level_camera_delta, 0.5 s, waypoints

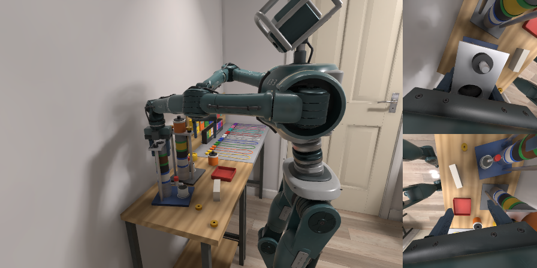R 1 335 1000, 0 100 0, -99 0 14, 78. L -198 385 932, 1 100 0, 99 -1 -14, 58. Base. Camera 608, -2 31 95, 100 5 0

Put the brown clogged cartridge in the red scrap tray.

R500500500500500500500 L499484500500500500482 B500500500
